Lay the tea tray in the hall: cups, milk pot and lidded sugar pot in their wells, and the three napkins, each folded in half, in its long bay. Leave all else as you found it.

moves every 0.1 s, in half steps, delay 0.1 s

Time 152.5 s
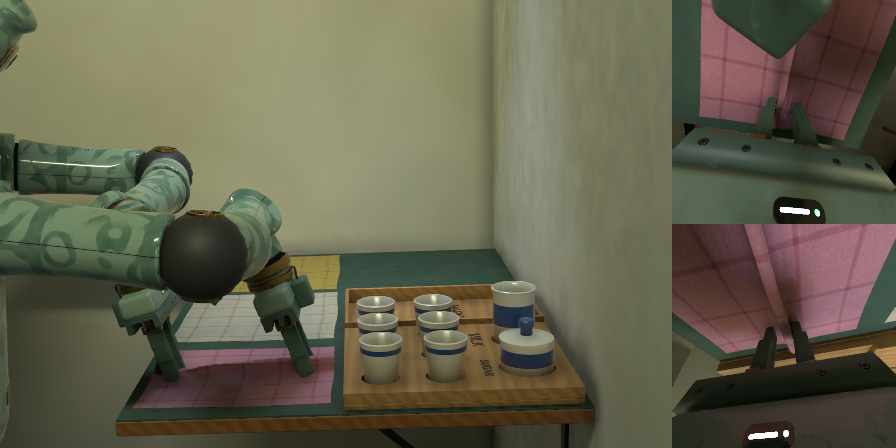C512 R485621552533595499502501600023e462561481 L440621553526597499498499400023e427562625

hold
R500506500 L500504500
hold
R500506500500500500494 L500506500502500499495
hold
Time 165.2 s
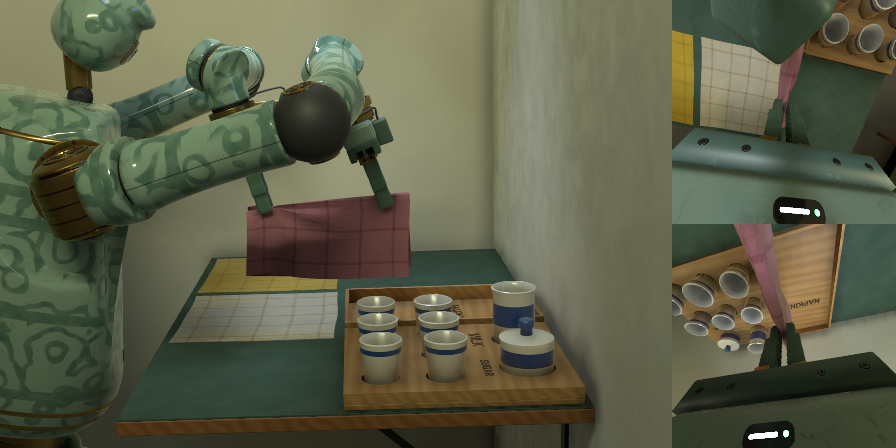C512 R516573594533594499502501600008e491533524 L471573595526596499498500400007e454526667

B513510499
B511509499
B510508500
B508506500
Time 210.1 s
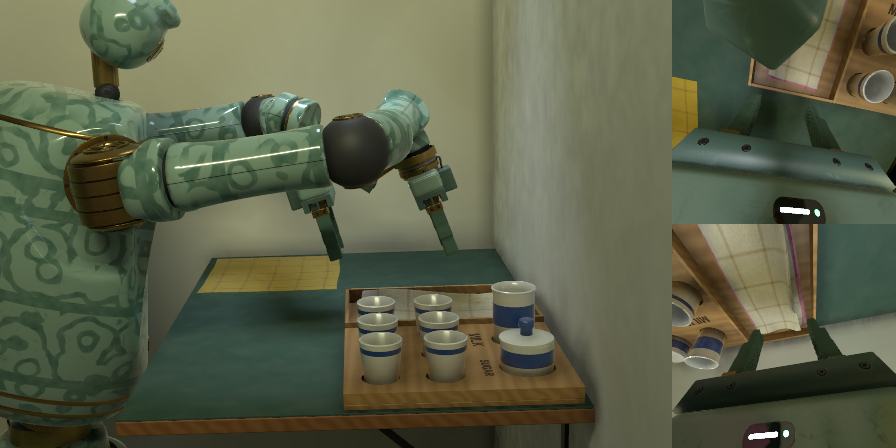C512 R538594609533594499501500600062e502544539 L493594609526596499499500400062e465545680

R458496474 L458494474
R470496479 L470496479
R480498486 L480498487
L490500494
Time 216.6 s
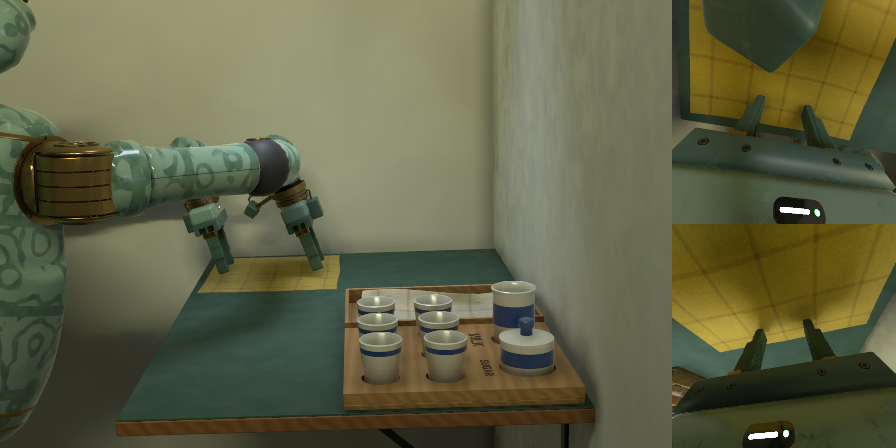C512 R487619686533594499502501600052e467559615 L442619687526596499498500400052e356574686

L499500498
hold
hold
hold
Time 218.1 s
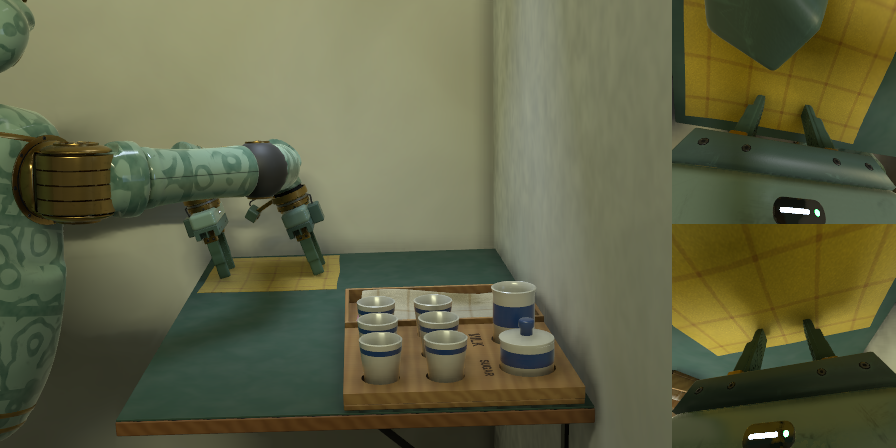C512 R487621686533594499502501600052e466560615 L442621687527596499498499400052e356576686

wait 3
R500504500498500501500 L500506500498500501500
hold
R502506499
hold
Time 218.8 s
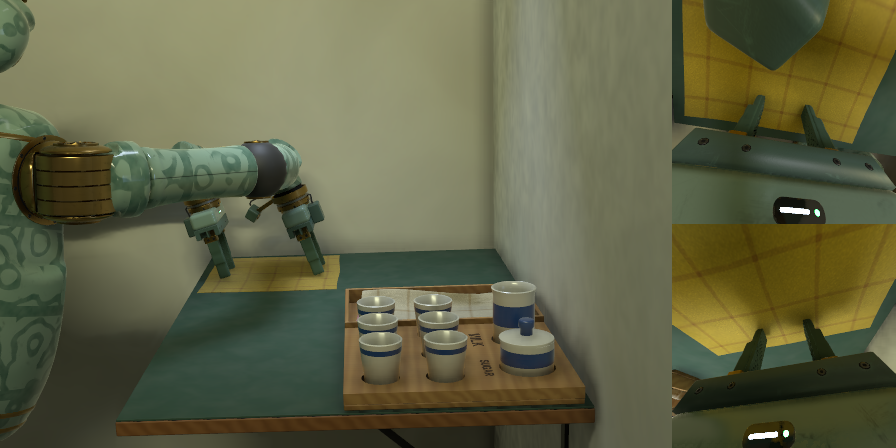C512 R487621686533595498502501600052e466560616 L442621687526596498498498400052e356575686

hold
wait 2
R502506499499500498493 L500506500500500500493
hold
hold
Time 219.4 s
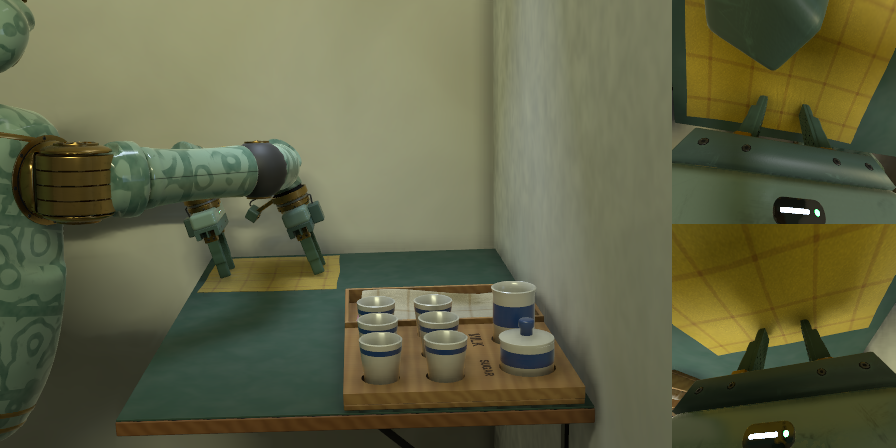C512 R487621686533594498502501600046e466560616 L442621687527596498498499400045e356576686

hold
R502506499498500501494 L500506500498500501495
hold
hold
hold
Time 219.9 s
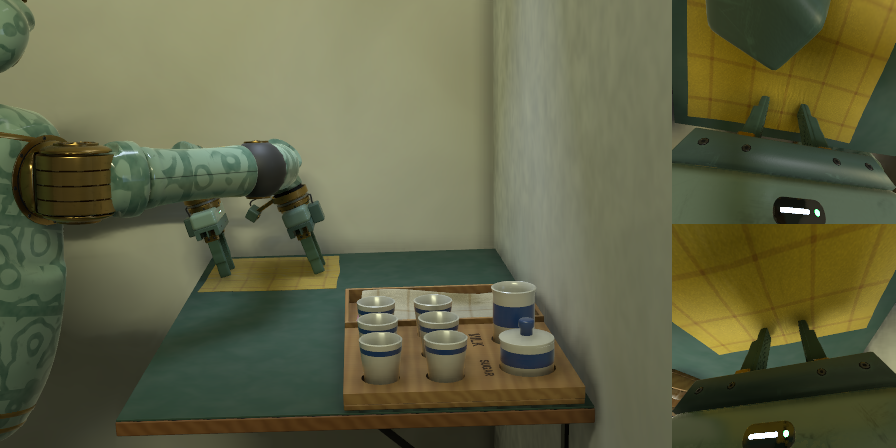C512 R487621686533594498502501600040e466560616 L442621688526596498498498400041e356575686

R501508497500500500495 L499506498500500500494
hold
R501506497
hold
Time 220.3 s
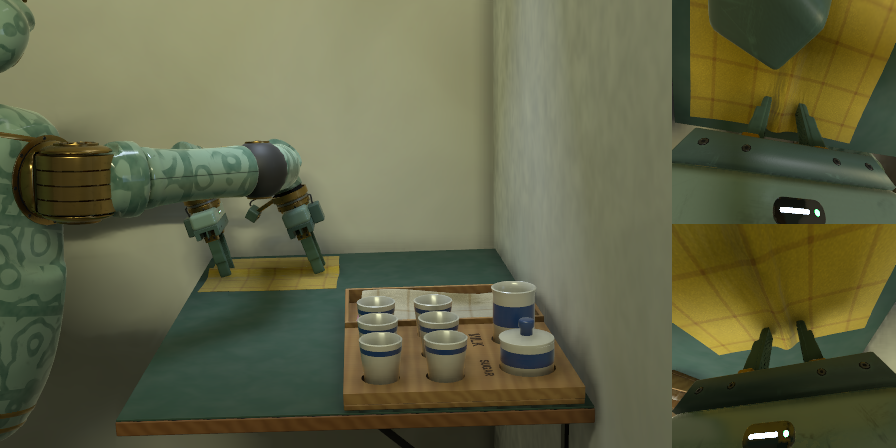C512 R487621686533594499502501600035e466560616 L442621687527596498498499400035e356576686

R501506497498500501494 L501508497499500503494
hold
L500506500
R500508500
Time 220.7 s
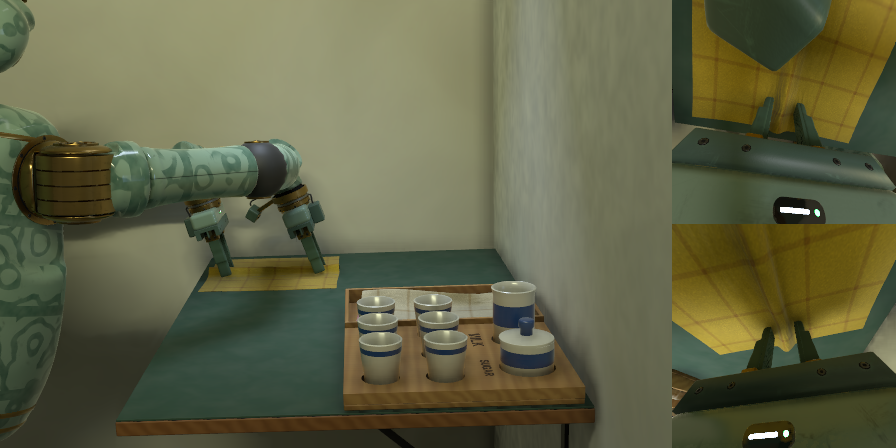C512 R487621686533595498502501600029e466560616 L442621687526597498498499400030e357575686

R500508500499500498494 L499506498500500500494
hold
R501506497 L500506500
hold
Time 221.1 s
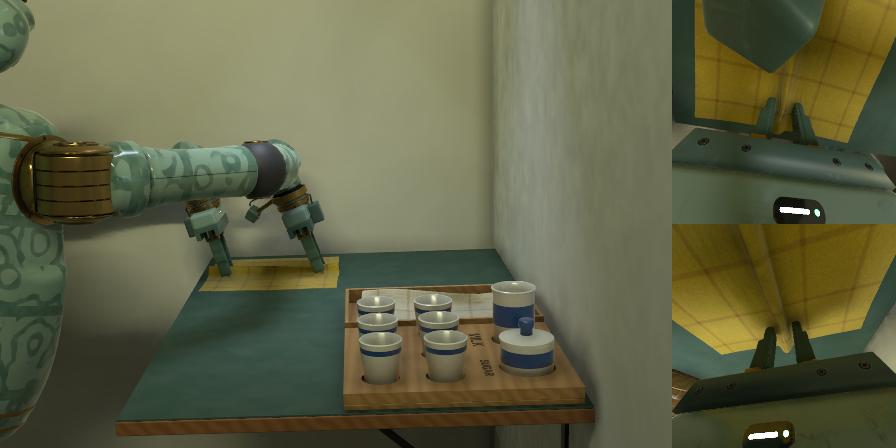C512 R487621686533594498502501600024e466560616 L442621687526597498498499400024e357575686

R501508497498502501494 L500508500500500500494
hold
R499506498500500500500 L500506500
hold
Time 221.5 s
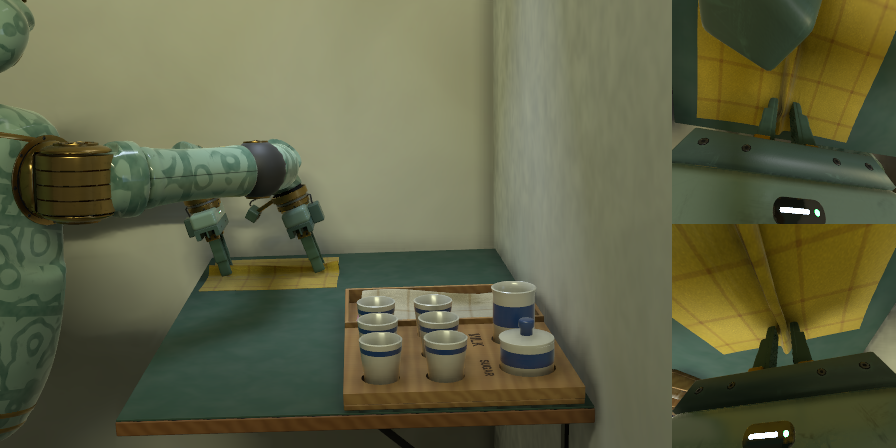C512 R487621686533594498502501600018e466560616 L442621687526596498498499400018e356575686

R501508497498500501494 L500506500498500501494
hold
L500508500
hold
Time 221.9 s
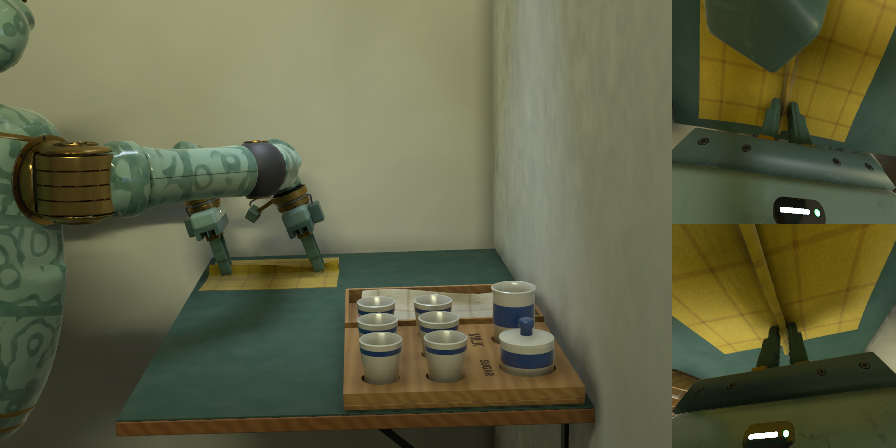C512 R487621686533594498502501600013e466560616 L442621687526597498498498400013e357575686

R500506500500500500495 L500506500500500500495
hold
R500508500 L500508500
hold
L500508500500500500495
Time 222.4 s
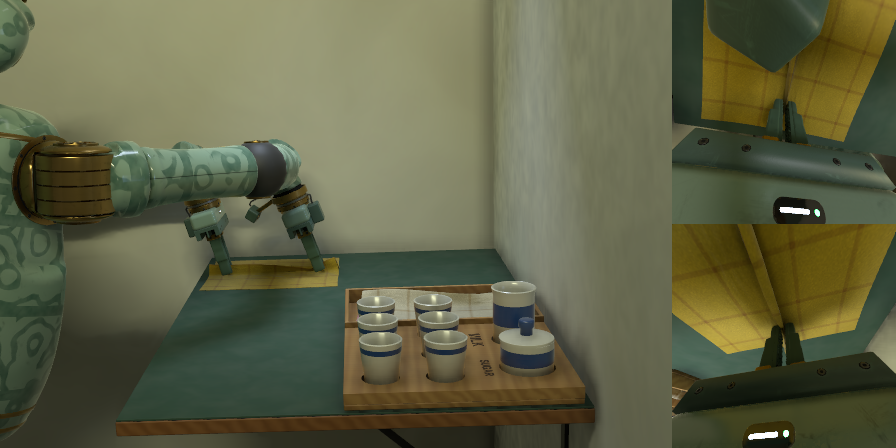C512 R487621686533594498502501600007e466560616 L442621687526596498498498400006e356575686

hold
hold
R500506500 L500506500
hold
hold
R500508500 L500508500
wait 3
L500506500
R500506500
L500508500
hold
R500508500
R500508500500500500495 L500506500
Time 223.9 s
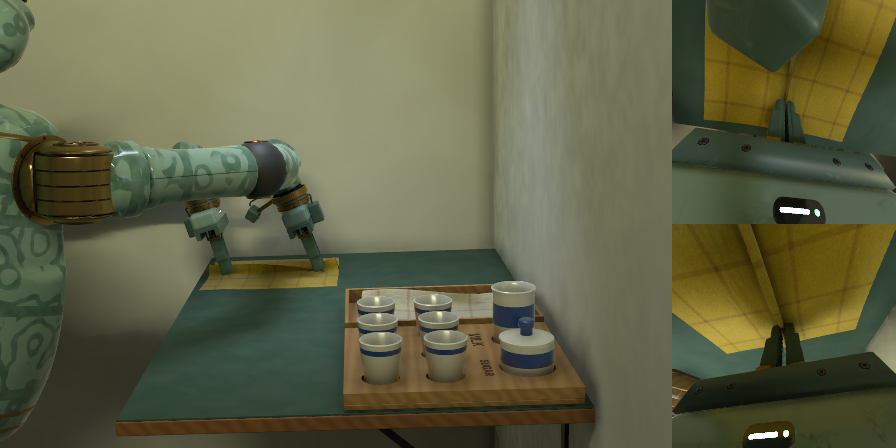C512 R487621686533594498502501600007e466560616 L442621687527596498498499400002e356576686

hold
L500508500
R503508501
hold
R503506501
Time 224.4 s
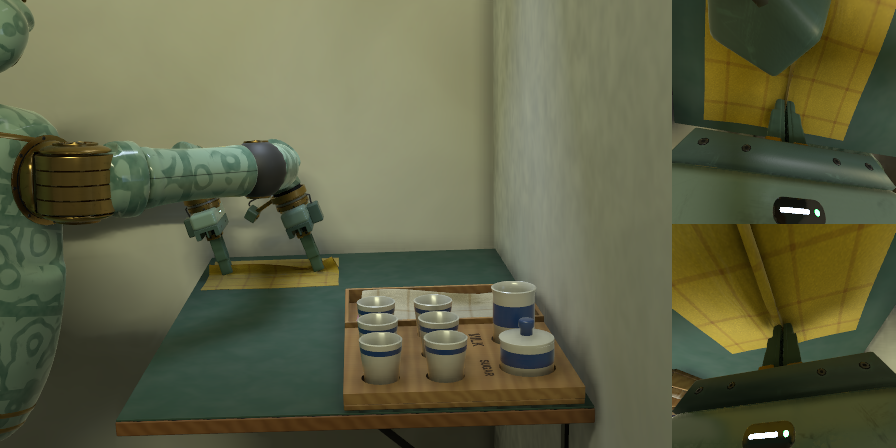C512 R487621686533594498503501600002e466560616 L442621687527596498498499400002e356576686

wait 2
R503504501 L500504500
R503500501 L500500500
R503494501 L500492500
R503484501 L500484500
R500474500500500500500 L499476498
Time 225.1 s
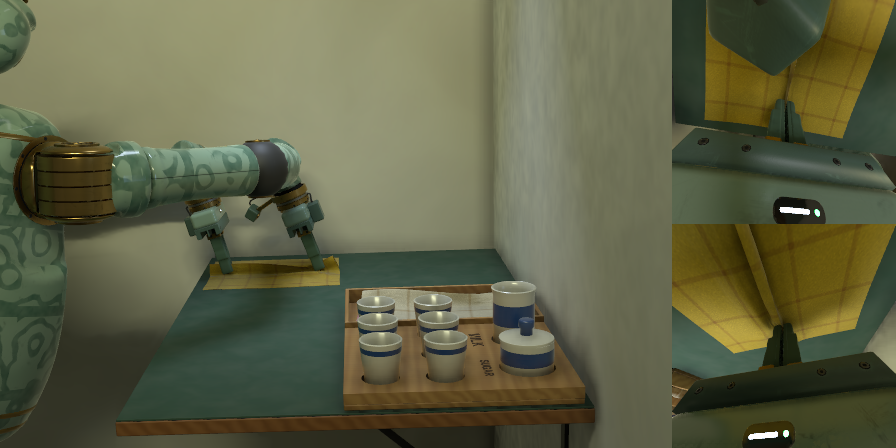C512 R488620686533594498502501600002e466559616 L443620688526596498498498400002e357575686

R499470498 L499470498
R499468498 L499468498
R499466498 L499466498
R499464498 L499464498
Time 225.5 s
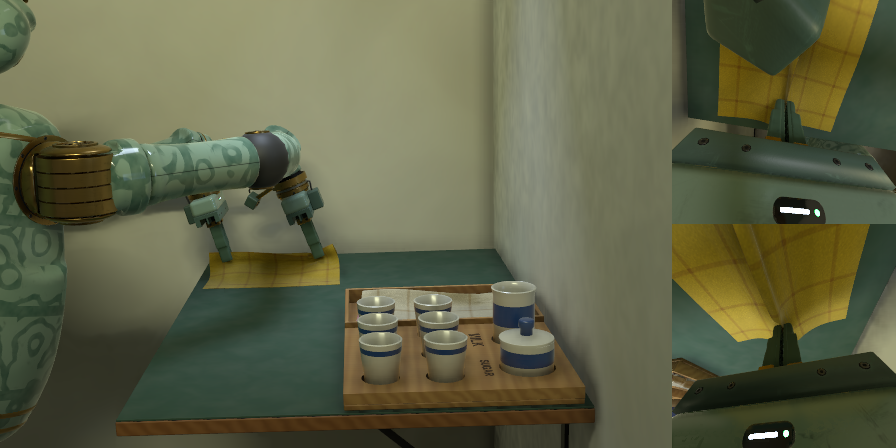C512 R487614686533594498502501600002e467556615 L443614687526596498498498400002e357572687

R499466498 L498464501
R500464500 L500464500
R498464501 L500466500
R497464499 L499464498
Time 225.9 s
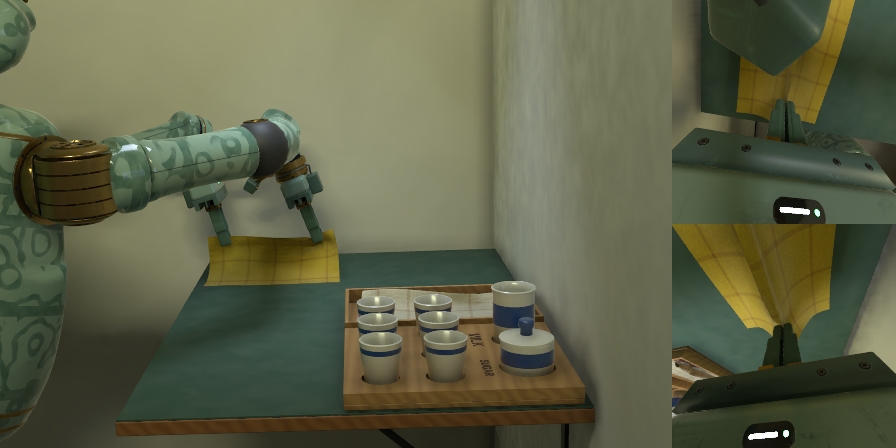C512 R487605686533594498502501600002e467550615 L443605688526596498498498400002e358566687

R499466498 L499464498
R501464502500496500500 L499464494501496502500
R498464505500492500500 L498466492501492502500
R497464508500486500500 L498466487500488500500
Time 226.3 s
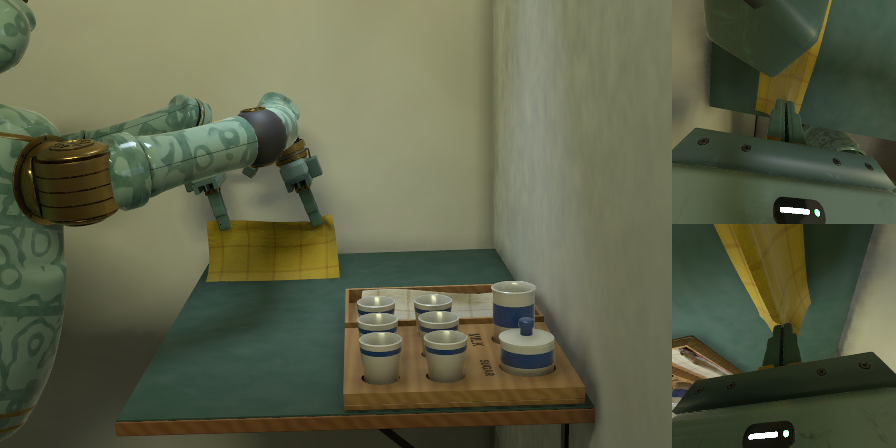C512 R487598687533594499500501600002e467547615 L443598687526597499500499400002e358563687

R495464509500484500500 L497464484500484500500
R495464509500482500500 L497464479500482500500
R493464508500480500500 L495466476500480500500
R487466506502478499500 L494468474500478500500
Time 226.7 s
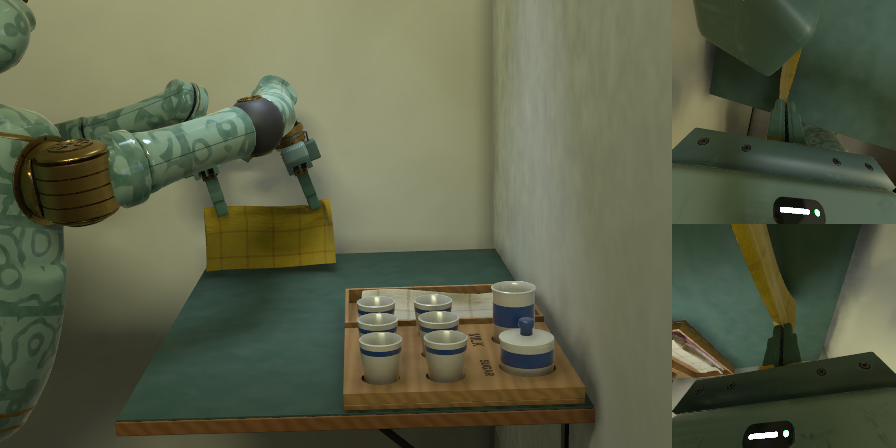C512 R486590689532595503486502599002e466542615 L442590683526597503514499401002e359556688

R484468503502476499500 L490468470500478500500
R480474501500476500500 L487472464501478502500
R477476498500476500500 L486478462501476502500
R473482495501476502500 L487484460498476501500
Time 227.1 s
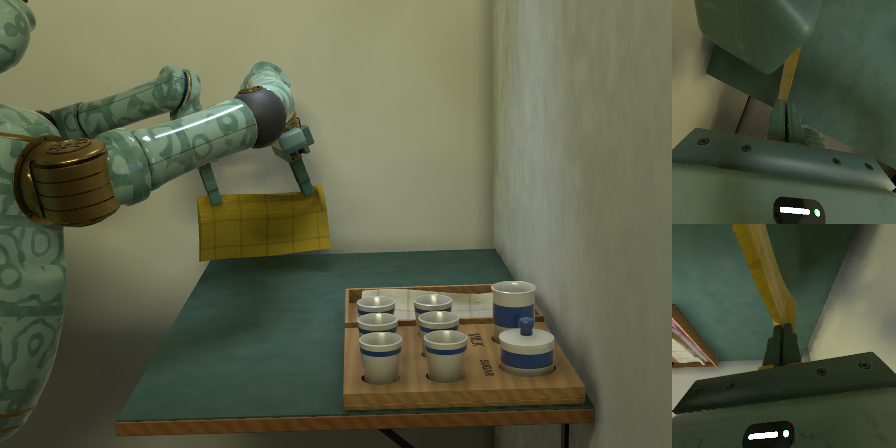C512 R482584690532594509468501595002e467538612 L440584676524597508531500405002e359549687

R471488492501476502500 L483488457498476501500
R471492490500476500500 L483490457500476500500
R468492489500476500500 L482492458500478500500
R468492489500478500500 L482492460501480502500
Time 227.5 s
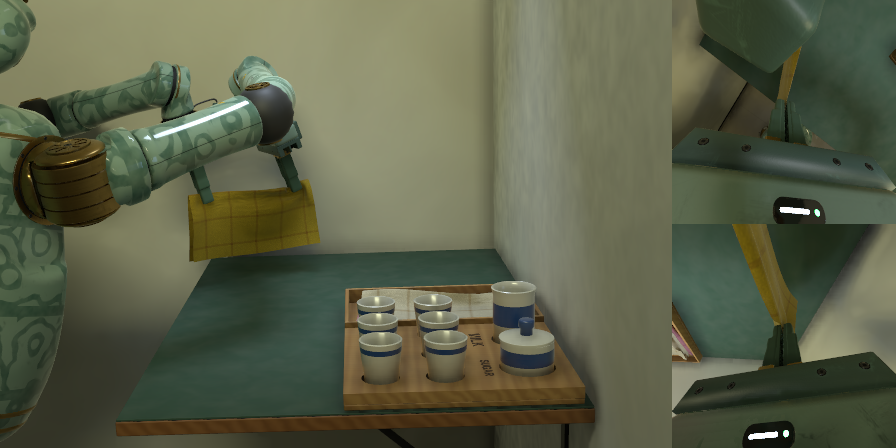C512 R476582688529595515452501588002e470537608 L437582666523597512548500412002e359544687

R470492488500480500500 L483492461501480502500
R471492487501484502500 L484494463498482501500
R473494486501486502500 L485494469498486501500
R479496488500488500500 L488494475498490501500
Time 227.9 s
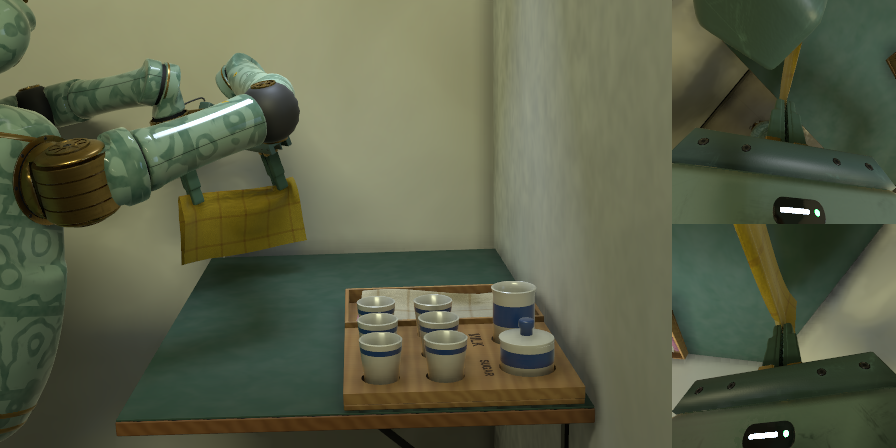C512 R469580685526595519441500581002e473536605 L434581659520597515559500419002e360538685

R483496488500492500500 L489494478500492500500
R488496493500496500500 L490496485500494500500
R493496495500498500500 L493498490
R496498497
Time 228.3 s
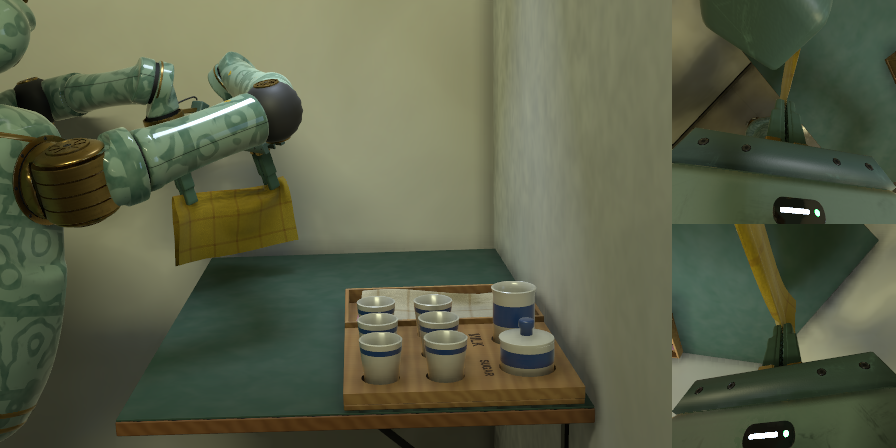C512 R467580684525595520437500578002e473536604 L432580656520597516562500422002e360536684

hold
hold
L499498498
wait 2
B501500498
B503500494
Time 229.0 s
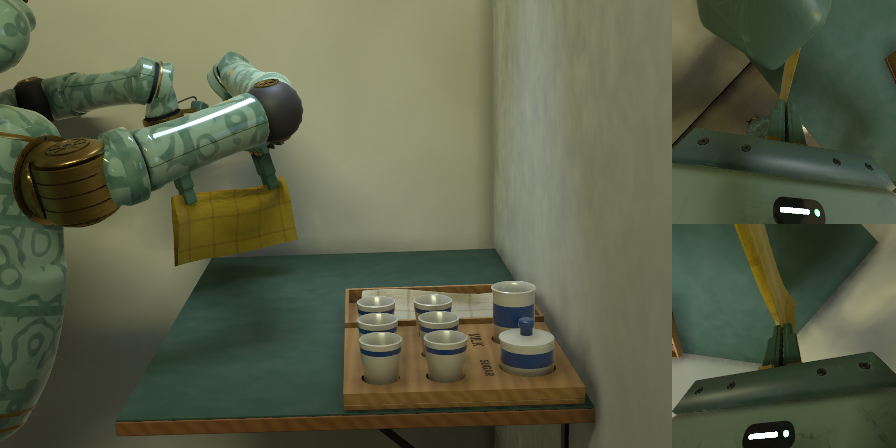C512 R467580683525595520437500578002e474536603 L432580656520597515562500421002e360535684

B505500489
R500500500 B507500485
B509500482
B510500478
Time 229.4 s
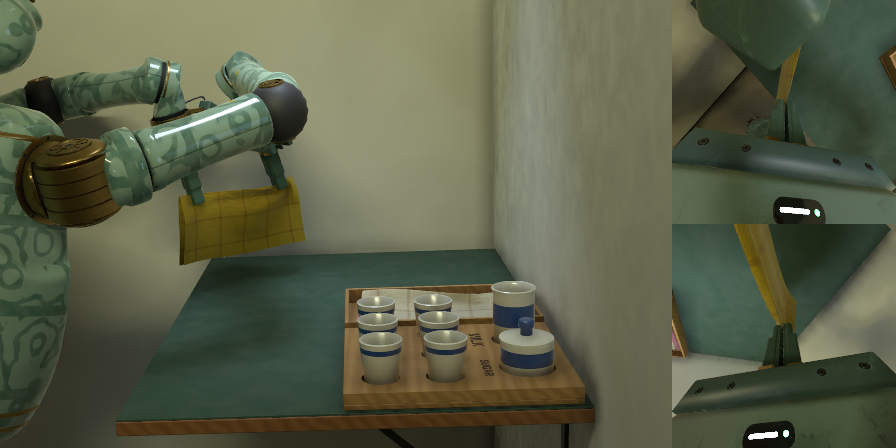C512 R473580680526595519441500581002e477536600 L437580654520597515559500419002e367535686

B512500474
B514500471
B515500468
B516500465
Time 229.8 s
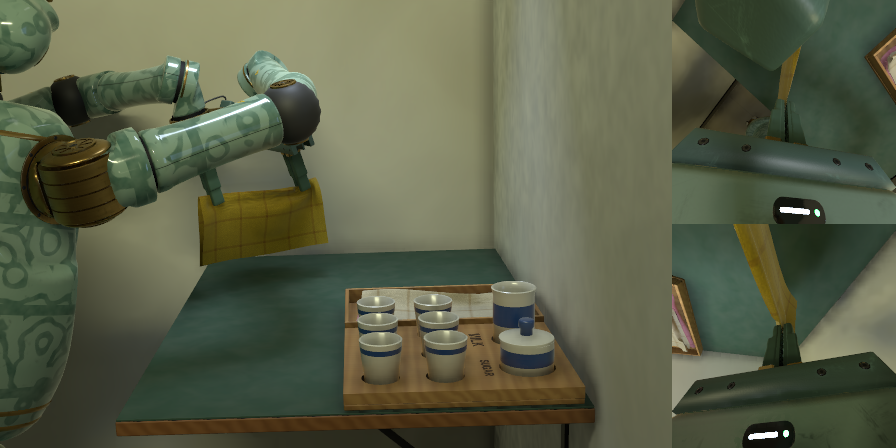C512 R484580675527595517447500585002e480536596 L446580651521597513552500415002e376535687

B517500463
B518500461
B519500459
B520500457
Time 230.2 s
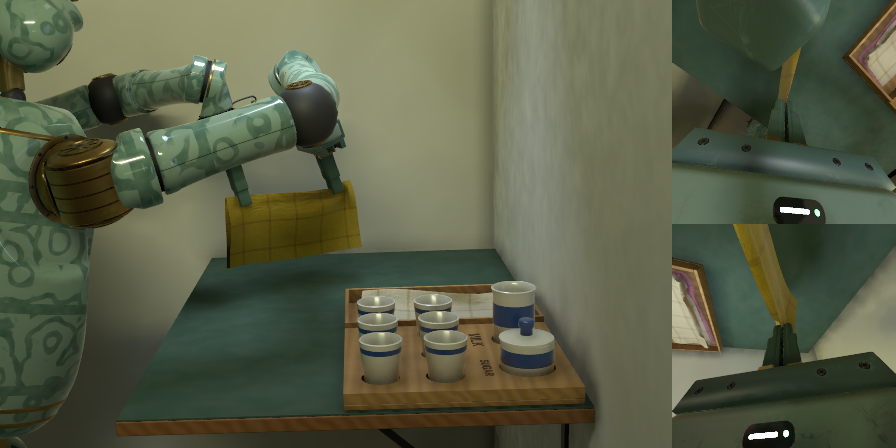C512 R501580663529595514458500591002e488536584 L461580644523597510541500409002e398535689

B521500456
B521500456
B520499456
B520499456
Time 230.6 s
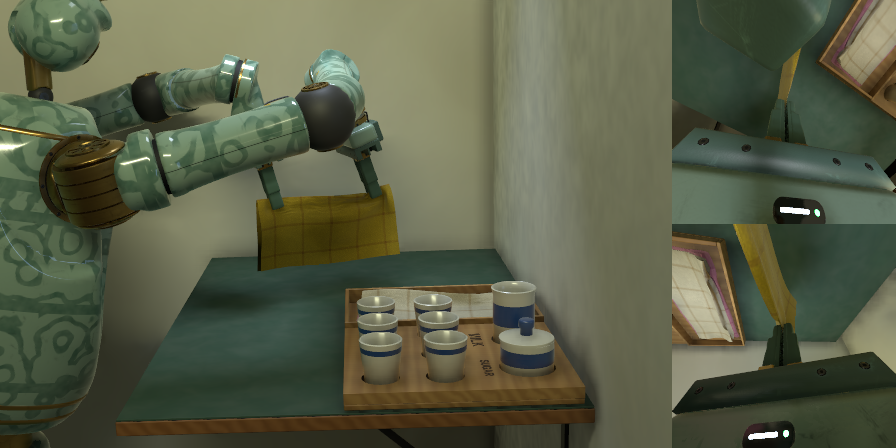C512 R517580648531595509471500596002e494536571 L475580635524597507528500404002e418535688

B520500456
B520500458
B519500459
B518500461
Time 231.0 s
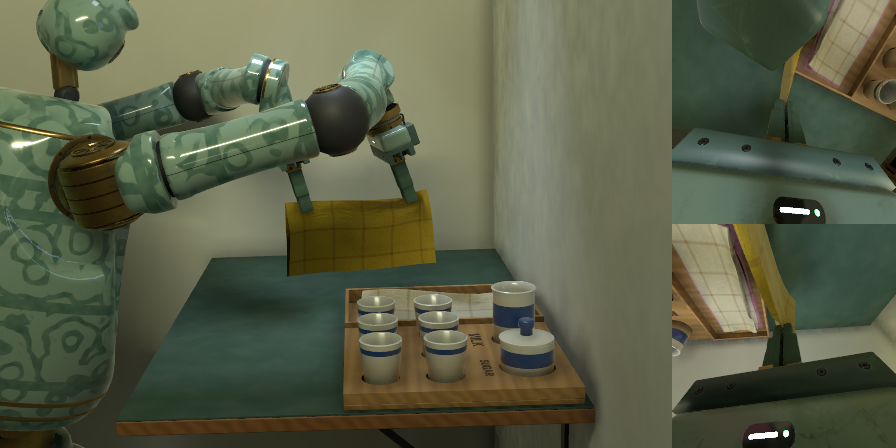C512 R529580634531595506482500598002e497536562 L486580626525597504517500402002e433535686

B517500463
B517500465
B515500468
B513500472
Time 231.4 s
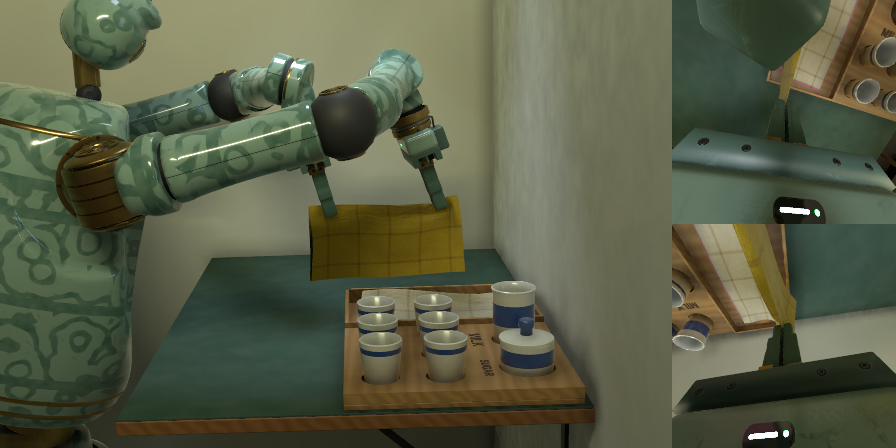C512 R541580618532595502494500600002e500536549 L496580615525597501505500400002e454535680

B512500475
B511500478
B509500482
B506500486
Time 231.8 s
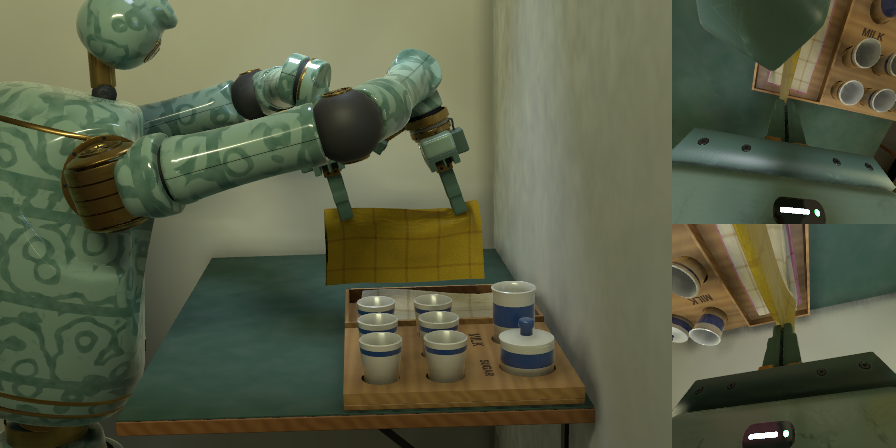C512 R546580609532595500500500600002e500536543 L501580609525597500499500400002e462535677

B504500490
B503500494
hold
hold
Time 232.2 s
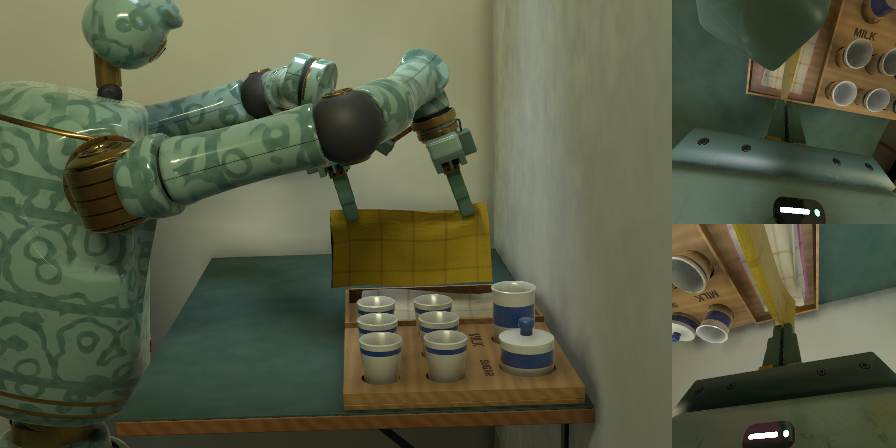C512 R547580605532595499503500600002e501536540 L503580606525597499496500400002e467535675

hold
hold
hold
hold
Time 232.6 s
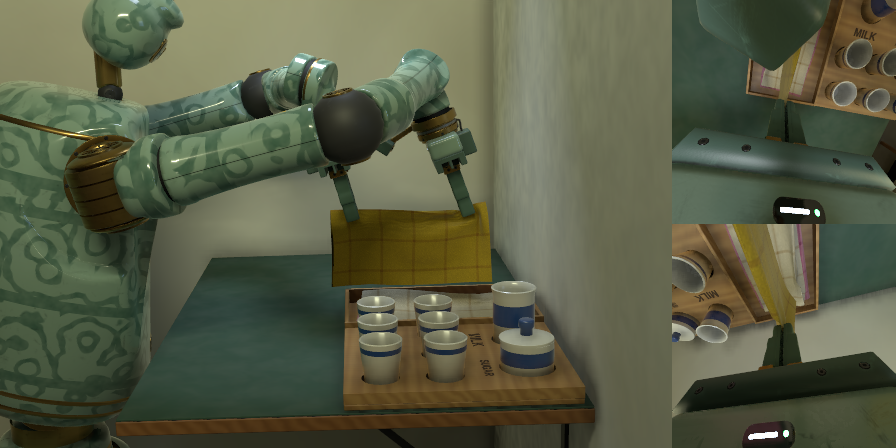C512 R547580605532595499503500600002e501536540 L503580606525597499496500400002e467535675

hold
hold
hold
hold
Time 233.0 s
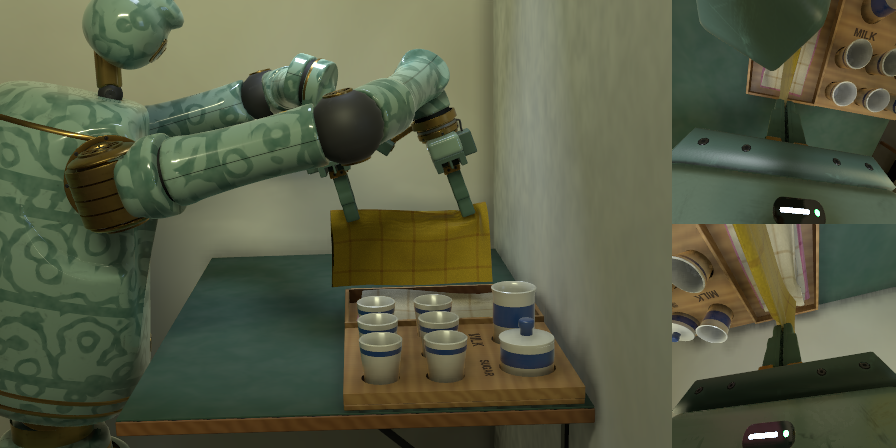C512 R547580605532595499503500600002e501536540 L503580606525597499496500400002e467535675

R501498497 L501500497
R505500491 L505500491498500501500
R508502485496500500500 L510500484496500500500
R512504479491500500500 L514502480491500500500
R516504474484498499500 L517504476484498499500
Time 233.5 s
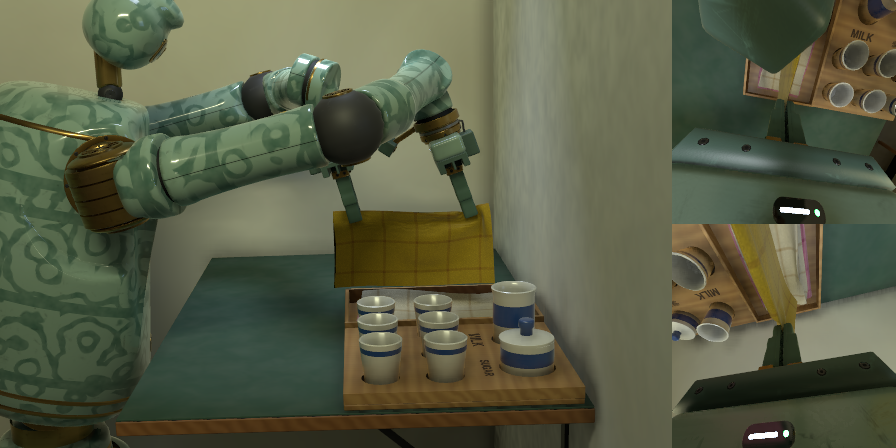C512 R548580603532595498503501600002e501536539 L504580604525597498496498400002e467536673

R520506472478498500500 L519506471478498500500
R519508471473500500500 L520508468475498499500
R518510469473500500500 L520512468473498500500
R516512470477498498500 L516514470475498499500
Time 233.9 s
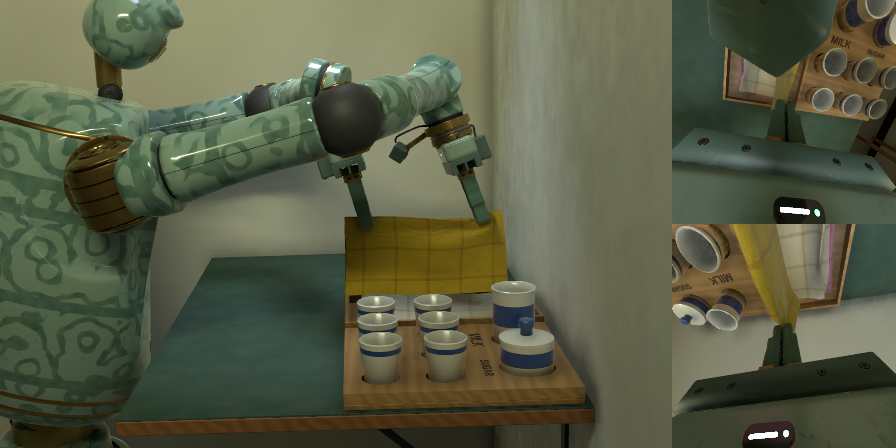C512 R553582596532593482502519598002e500533544 L509582598525595482498482402002e468545673

R515516472479498499500 L515516471479498499500
R510518475487500500500 L510516475487498500500
R506516479 L507516479493500499500
R504512485 L504512485
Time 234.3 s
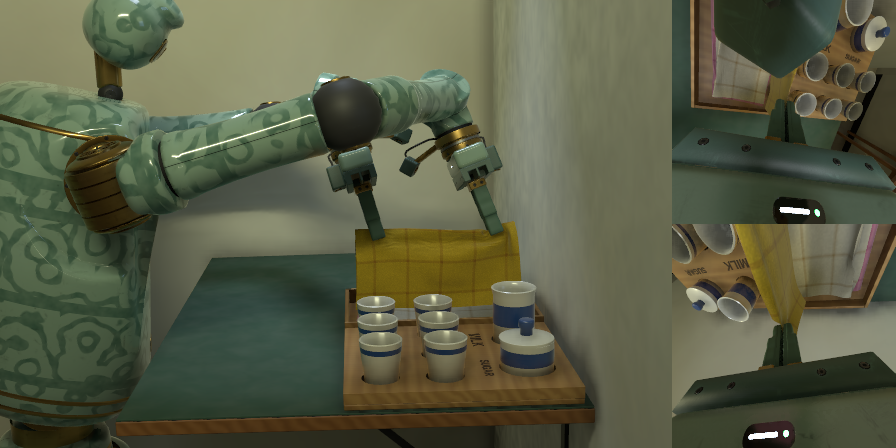C512 R556586591532590471501531595002e500534545 L512586592525592470500469405002e469551672

R503508492 L500508491
R499504498 L499504498
hold
hold
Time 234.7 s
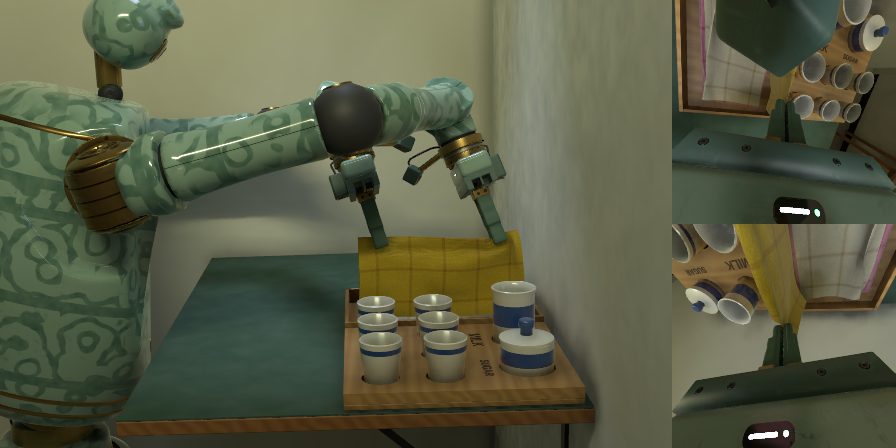C512 R557588589532590471501531595002e501534544 L513588590526592470499469405002e469552671

hold
hold
hold
hold
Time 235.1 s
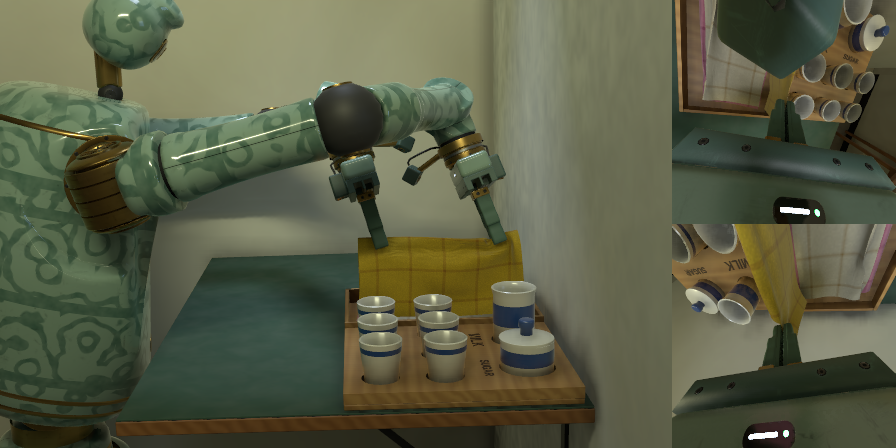C512 R557588589532590471501531595002e501534544 L513588590525592470499469405002e469552671

hold
hold
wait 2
R500500500 L498500501
R498504501 L498504501
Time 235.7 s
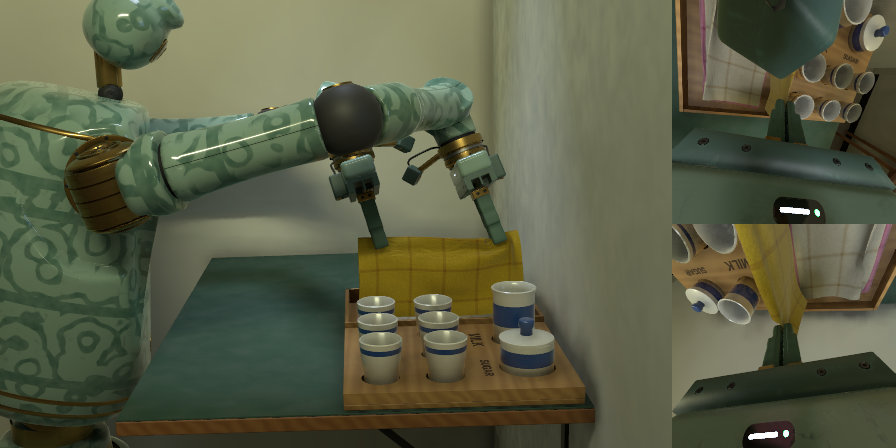C512 R557588589532590471501530595002e501534544 L513588590525592470499469405002e469552671

R500508504 L497508504
R499512507497498499500 L499512507
R498514510 L498514510
R499516512497500499500 L499516512497500499500
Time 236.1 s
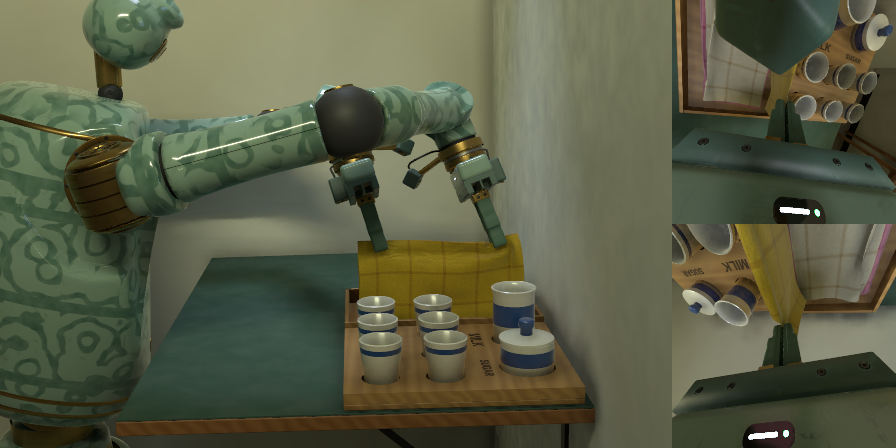C512 R557590590533590470500531595002e501536545 L513590592525592470499469405002e469554672

R500516513 L498516514
R499516516497500499500 L499514516496500500500
R499514516496500500500 L499514516
R498512519496500500500 L497512517496500500500
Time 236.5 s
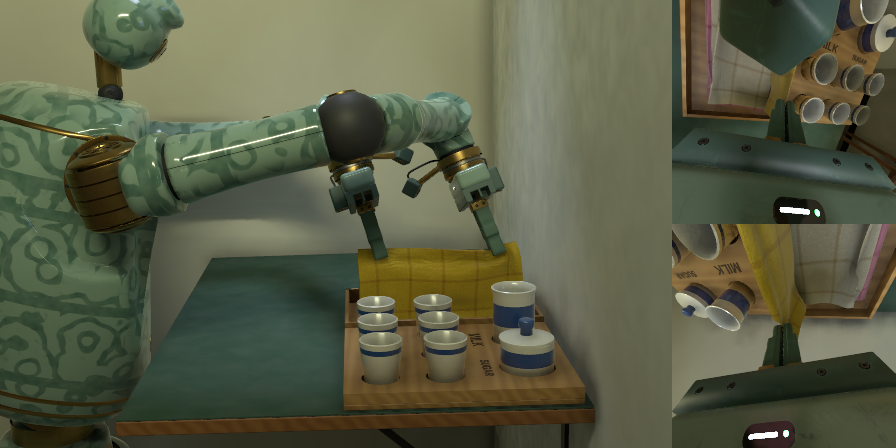C512 R557594593533589468501533594002e502538550 L513594595526591467499466406002e468558677

R498512519496500500500 L498512519496500500500
R500512518496500500500 L498512519494500501500
R499512516494500501500 L500512518494500501500
R498512519493500499500 L499512516
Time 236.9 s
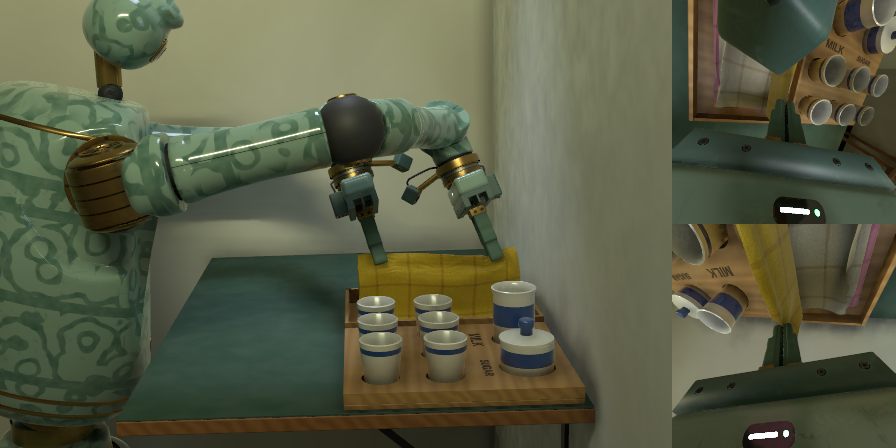C512 R557597597532588466501536593002e502539554 L513596598526590465500464407002e467561681

R498512519495500498500 L498512519496500500500
R499512516495500498500 L498512519494500501500e491528522
R500514518494500501500 L500512518494500501500
R500512518494500501500 L500512518494500501500
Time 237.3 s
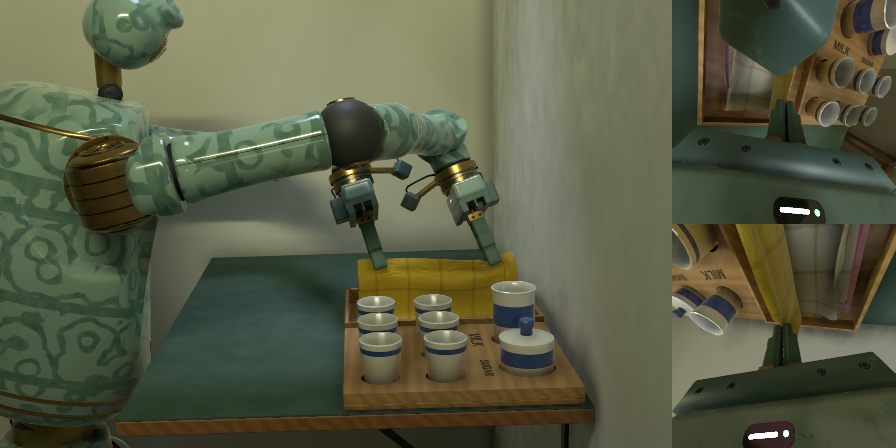C512 R557600601533586462501540592002e501541561 L513599602526589461500460408002e466565686

R500512518495498498500 L499512516493500499500
R499512516495498498500 L497512517495500498500
R497514517494500501500 L499514516496500500500
R499514516494500501500 L499514516494500501500
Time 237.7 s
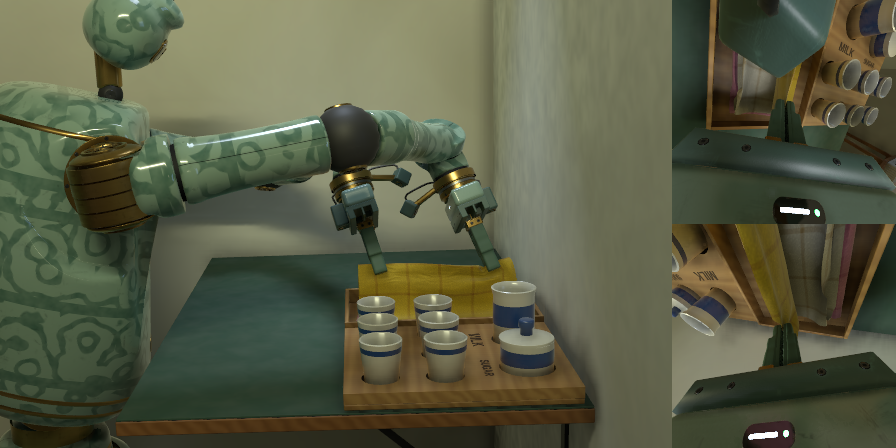C512 R557603605533584457500545589002e500544570 L513603607526586457500456410002e463571691

R499514516495500498500 L499514516
R499514516 L499514516496500500500
R499514516497500499500 L499516516496500500500
R499514516496500500500 L499514516496500500500
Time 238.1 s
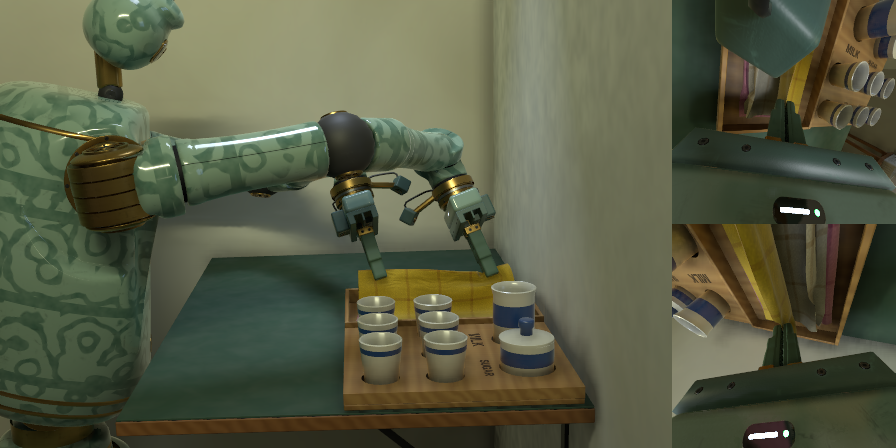C512 R557607609533583455501548588002e498547576 L513606610526585454500452412002e460575695

R499516516 L499514516
R498516514497500499500 L500514513497500499500
R499514512 L499514512
R498512510 L498512510
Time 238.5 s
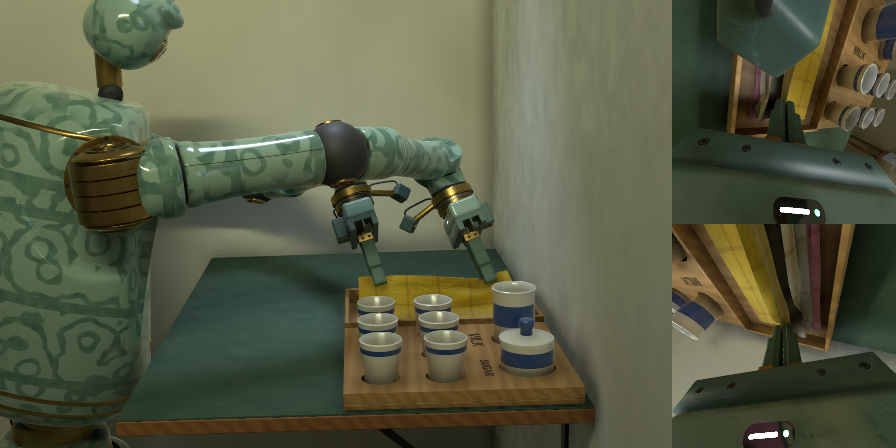C512 R557610612533582453501550587002e496551582 L513610613526584452500450413002e458578698

R498508505 L498508505
R499504503 L499504503
hold
L498500501
